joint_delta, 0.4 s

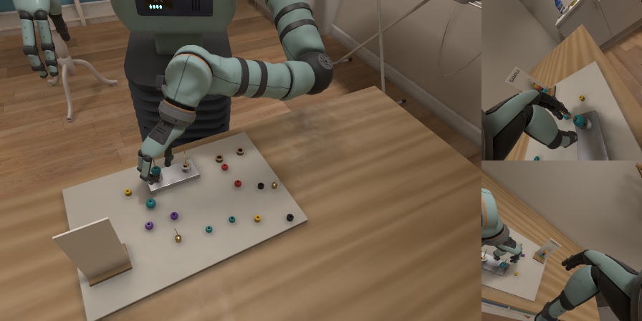R joints 106 78 -64 129 -130 105 -136, 435 -171 1135, 0 0 -100, 100 0 0, 81, tips 13 -10 103, 18 89 104, 3 90 105. L joints 68 27 -53 100 72 -90 62, 505 -42 920, 0 0 -100, -76 65 0, 31, tips 12 -18 105, 20 -61 106, 5 -61 105. Torso joints 230. Camera 895 31 1401, -63 14 -76, 13 99 8

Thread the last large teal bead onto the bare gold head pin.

L519456504373482566409501t500500500i500500500m500500500
